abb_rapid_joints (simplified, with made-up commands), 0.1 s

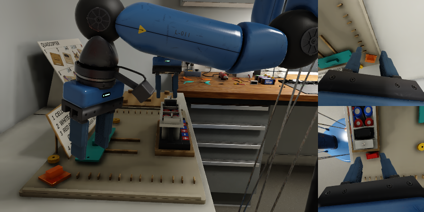R joints -2 0 105 20 -105 91, 422 -131 109, -4 33 -94, 99 10 -1, 45. L joints 10 16 85 7 -94 -40, 561 270 109, 15 -9 -98, 51 86 0, 45. Torso joints 828. Base. Camera 430 685 312, 2 -96 -29, -100 -3 3
T_ROB_R: MoveAbsJ [-2.0,-0.4,104.5,19.8,-104.9,91.1], v10, fine, tool0;
T_ROB_R: g_MoveTo 44.7;
T_ROB_L: MoveAbsJ [9.6,16.0,85.0,6.6,-93.5,-39.7], v10, fine, tool0;
T_ROB_L: g_MoveTo 44.9;
Set_torso [828.1];
Set_base [0.0,0.0,0.0];

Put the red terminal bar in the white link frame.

T_ROB_R: MoveAbsJ [-1.1,-1.1,98.7,20.0,-98.8,88.1], v300, fine, tool0;
T_ROB_L: MoveAbsJ [9.6,16.0,85.1,6.6,-93.5,-39.7], v10, fine, tool0;
